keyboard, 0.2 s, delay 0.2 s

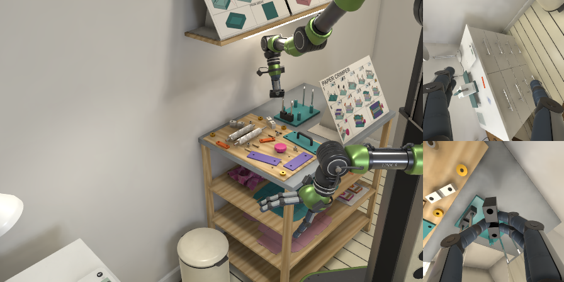R 275 853 1825, 15 97 18, 2 -19 98, 12, tips 0 -15 144, 12 14 146, -12 15 145. L 152 799 856, -76 65 -1, 65 76 1, 126, tips 0 75 145, 12 -74 147, -12 -74 147. Base. Camera 996, -3 52 85, 100 6 0

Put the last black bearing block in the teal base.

R> d7 r1 w3 i1 q8 l2 x12
